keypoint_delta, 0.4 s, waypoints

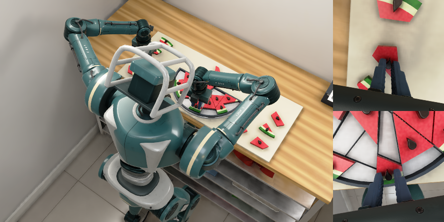R 135 1470 983, -1 100 0, 88 1 -47, 20. L -102 1477 1253, 1 100 -1, 82 -1 -58, 11. Base. Camera 1521, 0 84 54, 100 0 0

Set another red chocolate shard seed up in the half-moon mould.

R516474489499501498501501502 L520456489498500503503500494
